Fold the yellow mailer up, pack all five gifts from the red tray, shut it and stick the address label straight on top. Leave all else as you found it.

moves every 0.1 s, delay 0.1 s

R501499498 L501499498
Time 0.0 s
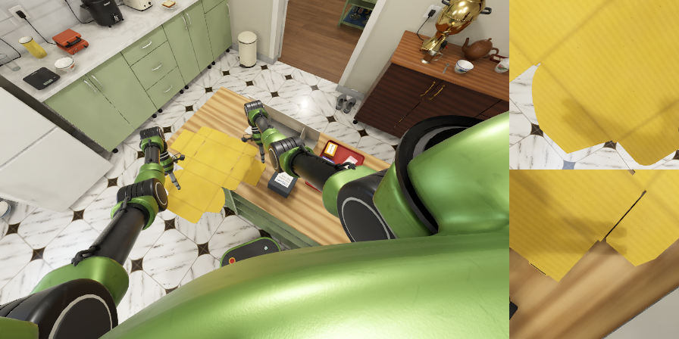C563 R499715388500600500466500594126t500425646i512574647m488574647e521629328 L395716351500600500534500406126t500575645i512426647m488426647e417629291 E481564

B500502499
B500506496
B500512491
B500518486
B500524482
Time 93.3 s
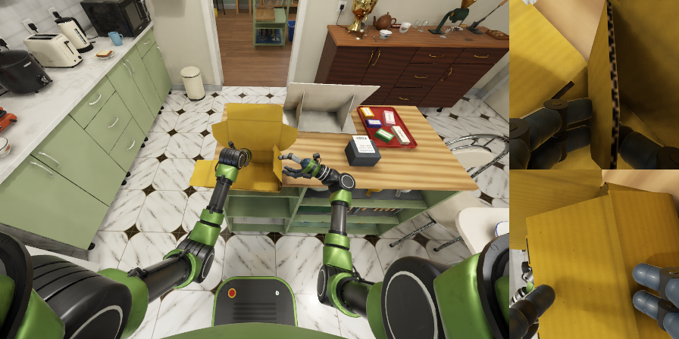C554 R526659374421539547538592488059t500461645i512537646m488537647e554658261 L472682391472588537579500561000t500506644i512492645m488493644e449653279 E500554

hold
hold
hold
R497507498493508493500t500496500i500505500m500505500
R494513495486517488500t500487500i500513500m500515499
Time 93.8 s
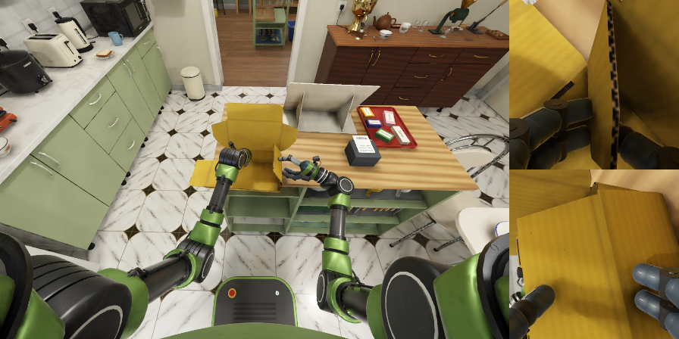C554 R526661373424540551538591485060t500461645i512537646m488539647e553658259 L472682391472588537579500561000t500506644i512492645m488493644e449653279 E500554

R493515490481522485500m500516499
R493513487481523486500t500489500m500511499
R494508483483520490500t500494500m500502500
R495504479485517494500t500497500m500498500
R498501472487513497500
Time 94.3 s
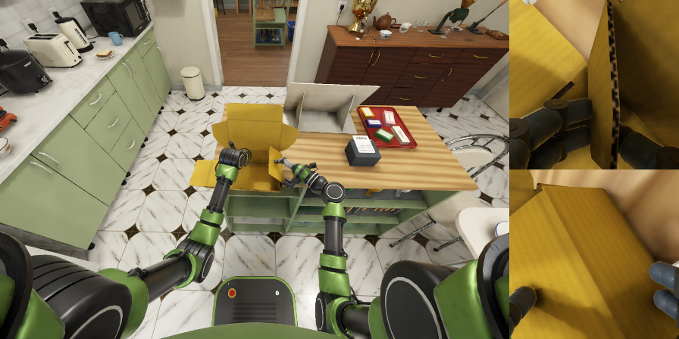C554 R524667368448565555545576453089t500446645i512550646m488553646e550659246 L472682391472588537579500561000t500506644i512492645m488493644e450653280 E500554

R499500467488511499500
R498500464489508500500t500502500
R494500466490506501500
R485500474491502503500t500503500
R476499484492499504500t500503500
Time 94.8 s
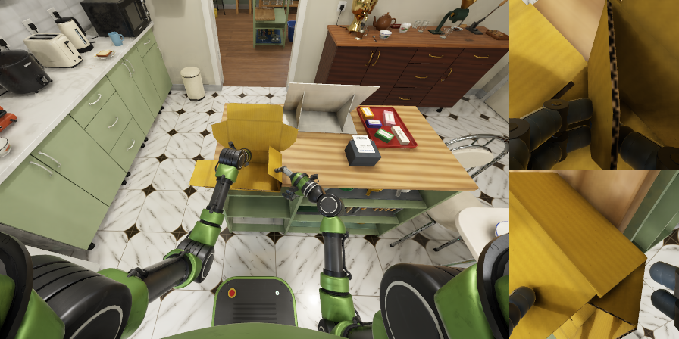C554 R523666354456574551538567436088t500446645i512550646m488551646e549657232 L472682391472588537579500561000t500506644i512492645m488493644e449653280 E500554

R471499496493498505500t500503500
R471499507495498505500t500503500
R480500521497498503500
R490501530
R497501527
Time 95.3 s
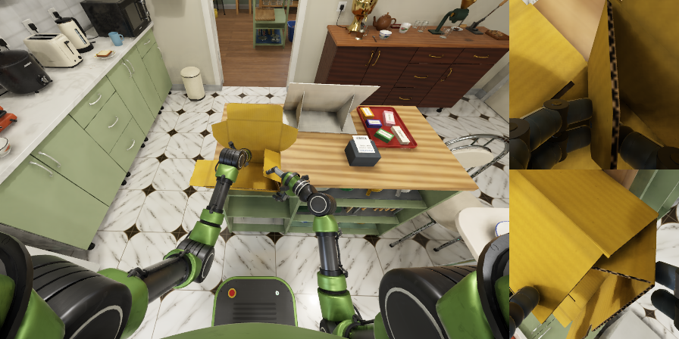C554 R513666353450574545535565432085t500449645i512550646m488551646e551658233 L472682391472588538579500561000t500506644i512492645m488493644e449653280 E500554

R500502518499500499500t500501501
R500505511495503495500
R500507508492506491500t500500501i500497501
R500509508489508487500
R500509508488509486500i500496501
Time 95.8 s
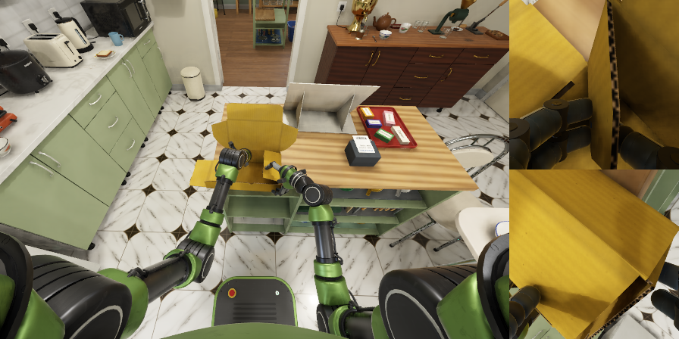C554 R513666360454578542536560429086t500449646i512552646m488551646e551659242 L472682391472588538579499561000t500506644i512492645m488493644e449653280 E500554

R501507507491507489500
R502505505495504492500
R506503500500496490500
R510502498503489485500i500497500
R511501499506484481500t500501499
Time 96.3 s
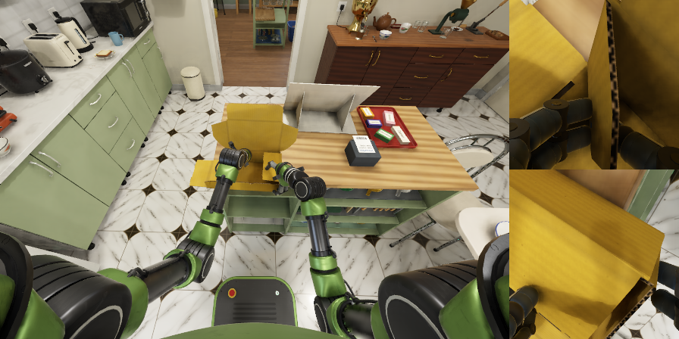C554 R514668360470588537541547422087t500447646i512551647m488551646e550659247 L473682391472588538579499561000t500506644i512492645m488493644e450653280 E500554

R510501504508481479500t500504500i500496500m500495501
R509501509510479481500t500507500i500496500m500494501
R509502514512478483500i500496500m500494500
R510503519513477486500t500501500i500502500m500502500
R510503525515477488500m500503500
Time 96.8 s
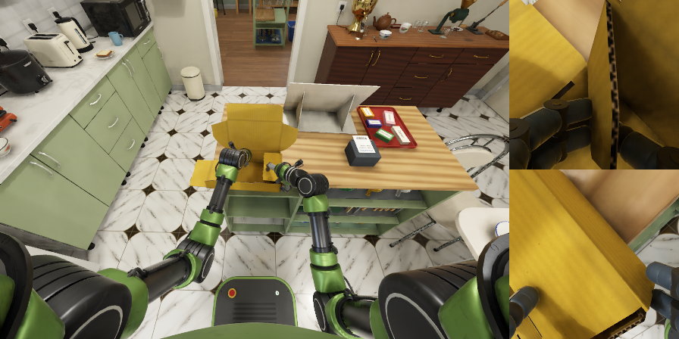C554 R518668362482589543571541443081t500449645i512547647m488548647e550659249 L473682391472588538579499561000t500506644i512492645m488494644e450653279 E500554

R509502531516476491500t500499500
R507502534516476493500
R504502526512483495500
R502502516m500499500
hold
